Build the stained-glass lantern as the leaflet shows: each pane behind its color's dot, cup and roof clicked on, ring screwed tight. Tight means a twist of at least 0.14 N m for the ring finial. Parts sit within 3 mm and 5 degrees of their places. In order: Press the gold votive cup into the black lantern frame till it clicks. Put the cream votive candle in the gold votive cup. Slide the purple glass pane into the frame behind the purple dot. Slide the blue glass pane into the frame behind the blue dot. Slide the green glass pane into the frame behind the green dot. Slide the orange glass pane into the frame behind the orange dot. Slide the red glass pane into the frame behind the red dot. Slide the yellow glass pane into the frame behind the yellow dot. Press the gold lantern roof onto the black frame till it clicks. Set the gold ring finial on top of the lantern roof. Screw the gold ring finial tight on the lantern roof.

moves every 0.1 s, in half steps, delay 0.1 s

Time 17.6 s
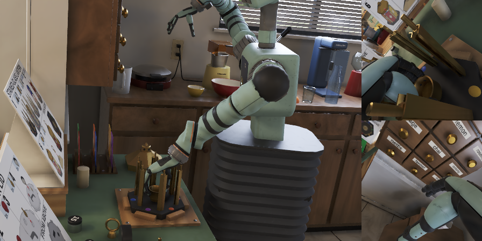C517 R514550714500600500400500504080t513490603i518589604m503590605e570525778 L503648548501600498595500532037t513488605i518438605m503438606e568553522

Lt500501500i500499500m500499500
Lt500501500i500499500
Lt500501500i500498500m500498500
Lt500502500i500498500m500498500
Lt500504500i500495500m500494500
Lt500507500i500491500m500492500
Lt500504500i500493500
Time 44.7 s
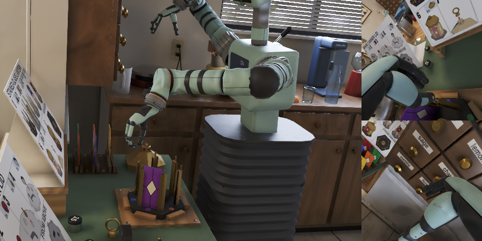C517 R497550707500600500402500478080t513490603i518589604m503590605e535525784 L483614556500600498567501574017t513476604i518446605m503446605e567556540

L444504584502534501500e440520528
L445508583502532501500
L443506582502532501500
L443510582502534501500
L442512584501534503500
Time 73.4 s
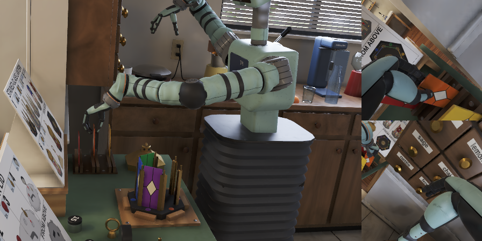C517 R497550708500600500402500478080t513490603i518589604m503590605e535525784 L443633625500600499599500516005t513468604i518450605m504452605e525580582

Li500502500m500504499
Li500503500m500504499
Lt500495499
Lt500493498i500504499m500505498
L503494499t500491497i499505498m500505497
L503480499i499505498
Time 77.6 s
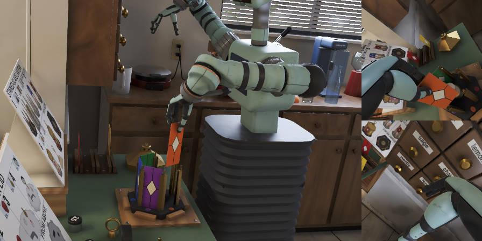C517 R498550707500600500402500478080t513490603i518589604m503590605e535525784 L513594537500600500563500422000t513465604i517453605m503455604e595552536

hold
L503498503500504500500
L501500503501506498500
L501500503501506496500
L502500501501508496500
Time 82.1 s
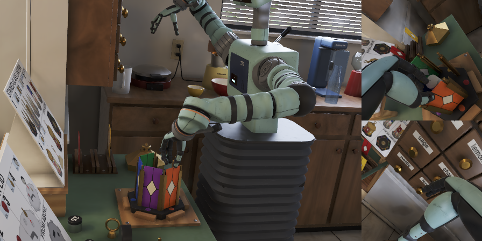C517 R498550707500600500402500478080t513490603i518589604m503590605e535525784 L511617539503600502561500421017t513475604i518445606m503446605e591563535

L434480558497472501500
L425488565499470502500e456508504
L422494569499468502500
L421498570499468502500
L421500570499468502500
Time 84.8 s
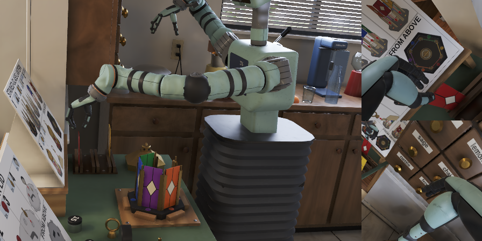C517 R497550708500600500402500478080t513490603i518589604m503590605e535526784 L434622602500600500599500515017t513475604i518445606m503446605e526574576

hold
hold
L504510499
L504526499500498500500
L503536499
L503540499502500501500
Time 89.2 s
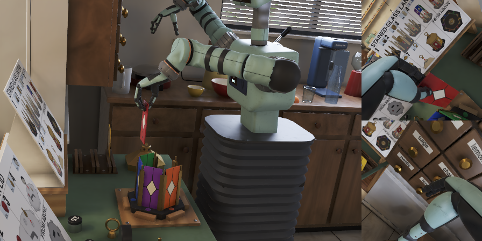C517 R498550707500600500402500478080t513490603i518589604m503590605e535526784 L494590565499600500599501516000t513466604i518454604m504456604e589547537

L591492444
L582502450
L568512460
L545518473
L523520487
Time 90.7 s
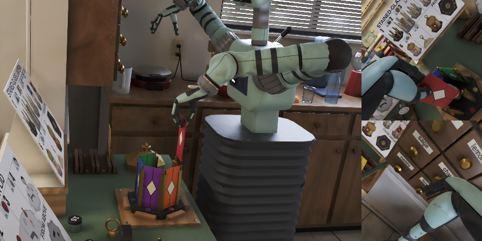C517 R497550707500600500402500478080t513490603i518589604m503590605e534525784 L517595550499600502599500511000t513466604i518454604m504456604e612535544

L501522503
L504522501
L504518501
L502516501
L501514503
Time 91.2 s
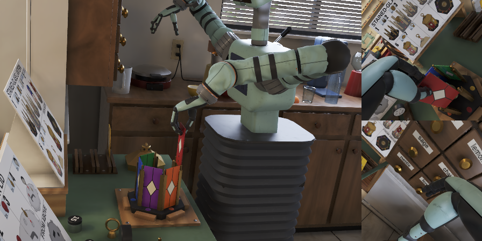C517 R498550707500600500402500478080t513490603i518589604m503590605e535525784 L517601550499600503599500510000t513466604i518454604m504456604e610536543

L501508503
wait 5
L501496503
hold
L501496503
hold
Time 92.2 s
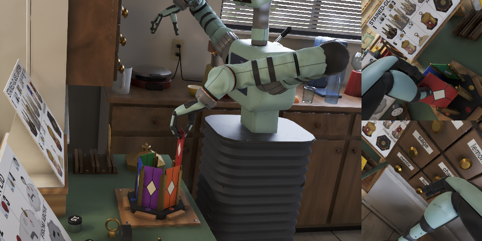C517 R498550707500600500402500478080t513490603i518589604m503590605e535525784 L517603551499600503599500510000t513466604i518454604m504456604e610536542

hold
L501512503
L502528501500502500500
L502542501
L502552501
L504558501
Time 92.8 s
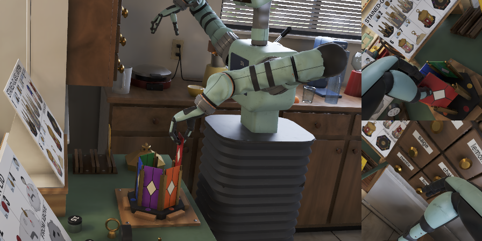C517 R498550707500600500402500478080t513490603i518589604m503590605e535525784 L517611551500600503600500509000t513466604i518454604m504456604e607539541

L504556501
L502550501
L502542501
L502530501
L504522501
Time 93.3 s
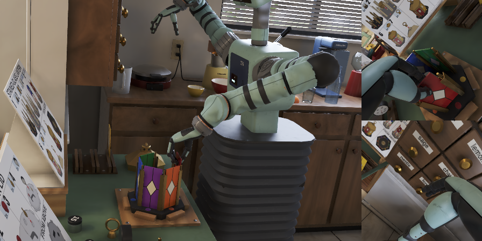C517 R498550707500600500402500478080t513490603i518589604m503590605e535525784 L517626550500600503600500509000t513466604i518454604m504456604e603545538

L501510503
L501500503
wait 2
Lt499493498i500503499m499500500
Lt500498499i500501499m499500500
Lt500501500i500499500m500499500
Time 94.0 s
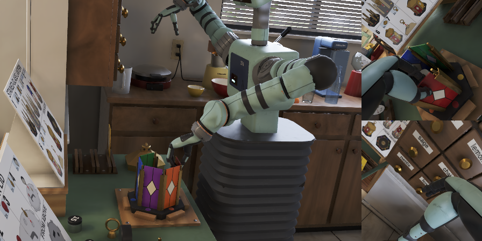C517 R498550707500600500402500478080t513490603i518589604m503590605e535525784 L517628551499600503600500509000t513467604i518453604m503455604e602546538

Lt500502500i500499500
Lt500502500i500498500m500498500
L502494501t500502500i500497500m500497500
L502480501t500506500i500494500m500494500
L501462503t500507500m500493501
L494448511i500496501
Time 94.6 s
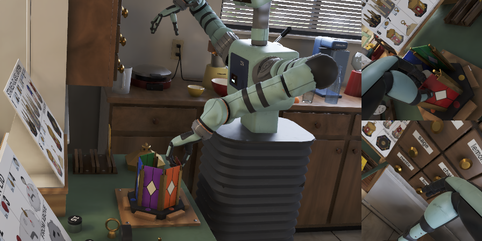C517 R497550707500600500402500478080t513490603i518589604m503590605e535525784 L517624550500600503600500509011t513472604i518448604m504449604e604544539

L487444521
L471456543500498500500m500498501
L453470564
L440482579e431538485
L433490585497498501500i499499500
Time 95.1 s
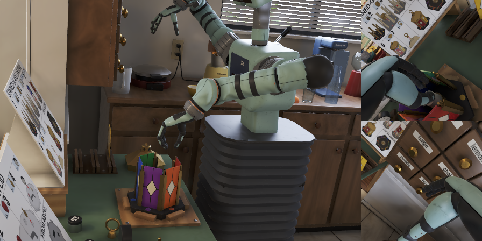C517 R498550707500600500402500478080t513490603i518589604m503590605e534526784 L507615564500600503599500510017t513475604i518446605m504446605e595548537

L432496589
L436500590500498500500
L436502590500498500500
L436504588
L436506588497498501500
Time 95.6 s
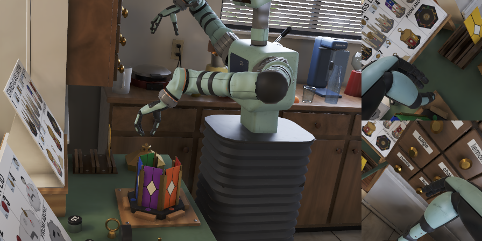C517 R498550708500600500402500478080t513490603i518589604m503590605e535526784 L488615588500600502599499512017t513475604i517445605m504446605e566561540

L434508589
L434508589
L436510588499498502500
L437512586
L438512584499498502500
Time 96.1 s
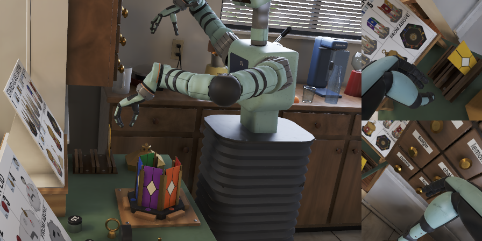C517 R497550708500600500402500478080t513490603i518589604m503590605e535526784 L469619612501600501599499514017t513476604i517445605m504446605e540569557

L443512576
L450510566499500502500
L465508547
L478504528
L490502511
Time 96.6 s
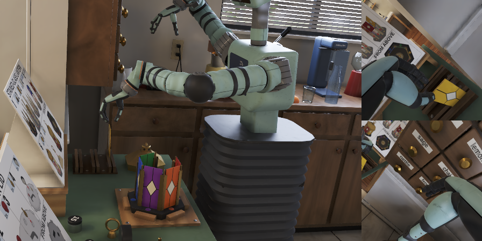C517 R497550708500600500402500478080t513490603i518589604m503590605e535526784 L457622627501600500599499515017t513476604i517445605m504446605e528572572

L499500502
hold
hold
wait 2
L503496497500498500500
L504498495
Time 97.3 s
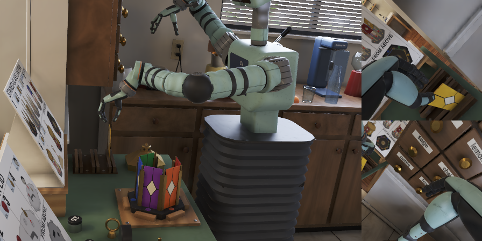C517 R497550708500600500402500478080t513490603i518589604m503590605e535526784 L456622628500600500599500515017t513476604i517445605m504446605e527573574

L503498497500500500500
hold
hold
L503510499
L503524499e501510503
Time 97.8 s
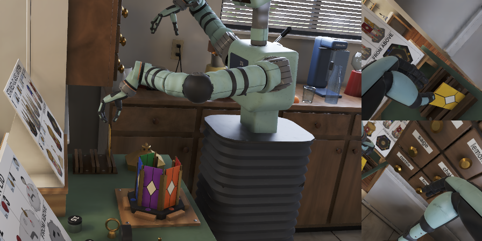C517 R497550708500600500402500478080t513490603i518589604m503590605e535526784 L457623628500600500599500515017t513476604i517445605m504446605e528573573

L503534497e501516504
L503538497e503522505
L503534499e503522505
L503522499e501514504
L503510499
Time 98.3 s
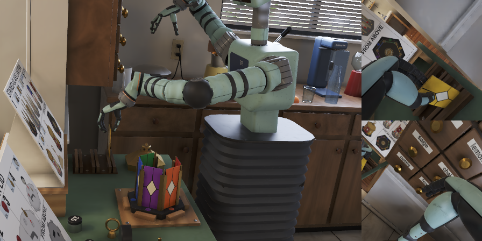C517 R497550708500600500402500478080t513490603i518589604m503590605e535525784 L457633628500600500599500515017t513476604i517445605m504446605e528578574

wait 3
Lt499497500i501503500m500503500
hold
hold
Lt500497500i500502500m500503500
Lt501497500i500503500m500503500
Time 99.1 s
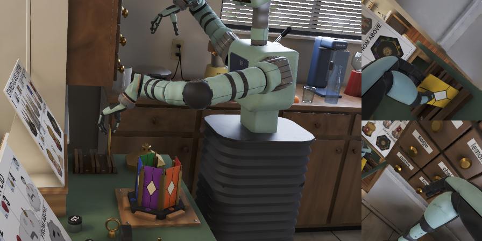C517 R497550708500600500402500478080t513490603i518589604m503590605e535525784 L457633628500600500599500515011t512472604i518448605m504449605e528578574

Lt501496500m500503500
Lt501496500i500503499m500504499
Lt501496500i500504499m500504499
Lt501495499i500504499m500504498
Lm500503499
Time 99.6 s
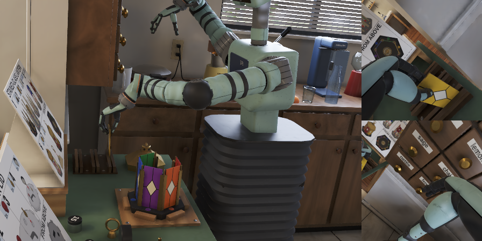C517 R497550708500600500402500478080t513490603i518589604m503590605e535525784 L457633628500600500599500515001t514467604i518453605m504454605e528578574

Lt500494499i499503499m500503499
Li499503499m500504499
L503494499t499495499
L503480499t500492498m500504498
L503462499t500491497i500503499m501505497
L503444497500496500500
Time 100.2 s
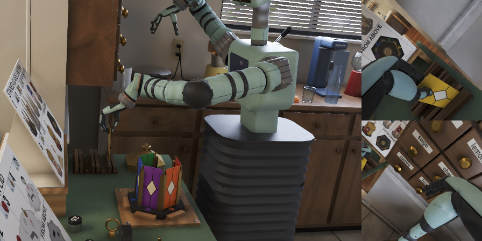C517 R497550708500600500402500478080t513490603i518589604m503590605e535525784 L457631628500600500599500515000t513466605i517454605m503455605e528576574

L507430492500490500500
L520420477500480500500
L533418458500472500500
L545426441500468500500
L553436429500466500500
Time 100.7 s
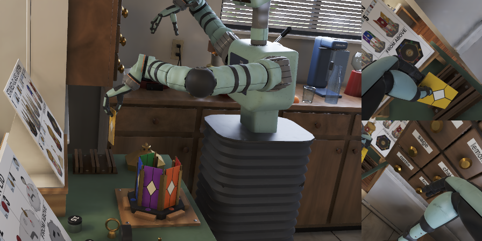C517 R497550708500600500402500478080t513490603i518589604m503590605e535525784 L460613623500600500596500529000t514465604i518453605m504456604e529566570

L560448423498466499500
L560454421499466497500
L561460419501466498500
L564464418499466497500
L564468416499466497500
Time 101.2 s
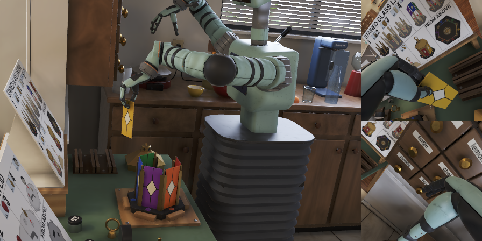C517 R497550708500600500402500478080t513490603i518589604m503590605e535525784 L476600603499600501582501557000t514465604i518453605m504456604e541554556

L564472416499464497500
L565476414499464497500
L565478414501466498500
L565482414501466498500
L564486416499466497500
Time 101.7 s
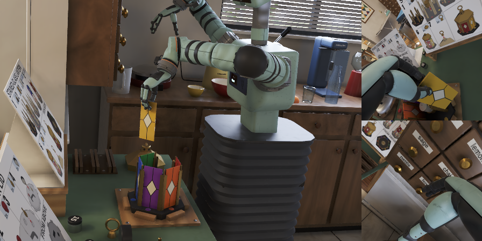C517 R497550708500600500402500478080t513490603i518589604m503590605e535525784 L494593578499600501558500582000t514465604i518453605m504456604e564543543

L558494429499470497500
L548500440499476497500
L534506457498482499500
L521510475498488499500
L510506489
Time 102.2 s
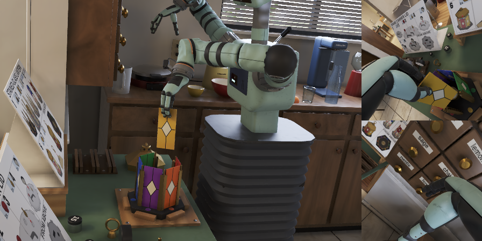C517 R498550707500600500402500478080t513490603i518589604m503590605e535525784 L507593562499600500538500593000t514465604i518453605m504456604e577542540

L503500497501498498500
hold
hold
hold
hold
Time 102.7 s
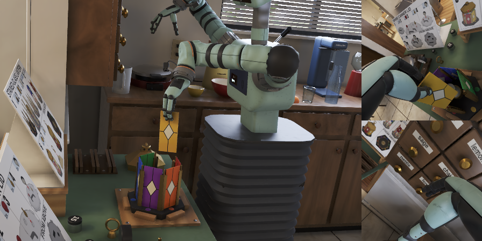C517 R497550708500600500402500478080t513490603i518589604m503590605e535525784 L507594561500600500536500593000t514465604i518453605m504456604e577542540

hold
L503496503
hold
hold
hold
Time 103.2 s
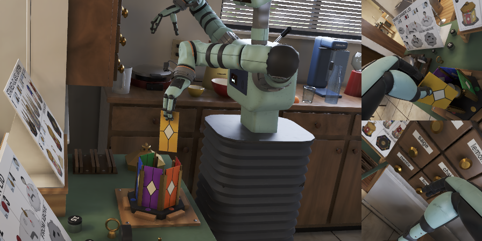C517 R497550708500600500402500478080t513490603i518589604m503590605e535525784 L507594561500600500536500593000t514465604i518453605m504456604e577542540

L502498501499502502500
L502500501501506504500
L504500501501508504500
L504500501501508504500
L504500501501508503500
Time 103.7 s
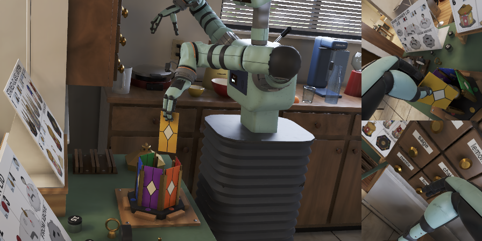C517 R497550708500600500402500478080t513490603i518589604m503590605e535525784 L508594561498600500540501591000t514465604i518453605m504456604e579542539

L504500501501508503500
L502502501501508504500
L502504501501508504500
L504512501
L504520501
